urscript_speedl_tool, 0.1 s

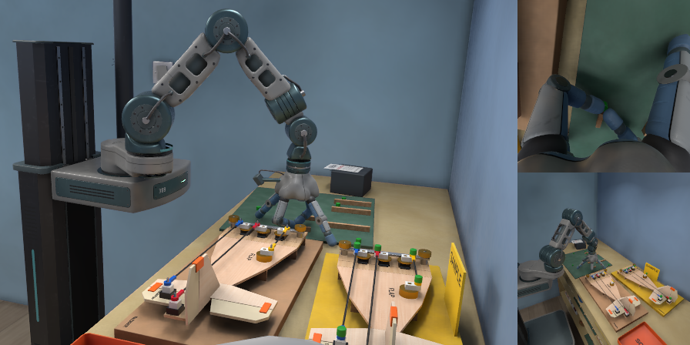R 107 451 1225, -1 100 1, 69 0 73, 4, tips 0 -12 128, 122 0 140, 0 12 128, -116 0 145. Base. Camera 1254, 1 24 97, 100 -4 0

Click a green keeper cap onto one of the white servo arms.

speedl(in_tool([-0.005, -0.015, -0.097, 0.00, 0.00, 0.00]), a=5)
rq_move(255)
set_thumb([0.000, 0.000, 0.000])
set_index([-0.008, 0.000, 0.012])
set_middle([0.000, 0.000, 0.000])
set_ring([0.012, 0.000, 0.008])
set_base([0.000, 0.000, 0.00])
